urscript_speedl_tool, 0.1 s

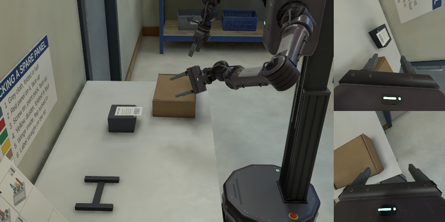R 141 731 1901, -32 95 -1, 37 13 92, 110. L 35 728 1480, -90 41 13, -30 -82 49, 65. Base. Camera 1714, 0 50 87, 100 0 0

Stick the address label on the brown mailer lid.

speedl(in_tool([0.042, 0.116, -0.025, 0.01, 0.15, 0.19]), a=5) # right
rq_move(0) # right
speedl(in_tool([0.033, 0.023, 0.049, 0.44, 0.00, -0.66]), a=5) # left
rq_move(104) # left
set_base([0.000, 0.000, 0.00])
